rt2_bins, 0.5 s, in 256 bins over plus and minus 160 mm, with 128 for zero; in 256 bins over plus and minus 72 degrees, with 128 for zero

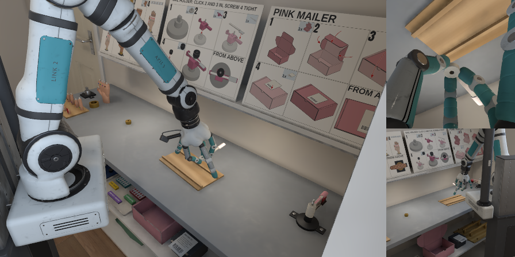R 480 121 91, 29 4 -96, 89 37 28, 17, tips 0 -15 146, 99 -32 141, 11 14 146, -10 13 147, -92 -30 144. Base. Camera 203 -615 654, 27 82 -50, 95 -31 1

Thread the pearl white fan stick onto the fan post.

0 185 59 148 128 120 127 250 128 128 128 129 128 127 128 128 128 128 128 128 129 128 128 128 128 128
